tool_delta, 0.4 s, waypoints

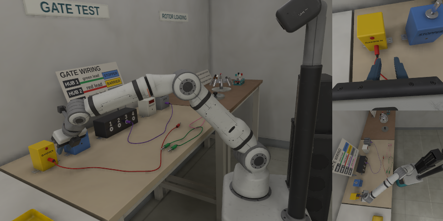R -430 377 823, -53 76 38, 58 1 81, 30. Base. Camera 463, -2 29 96, 100 8 0

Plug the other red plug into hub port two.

R464647478474499531500
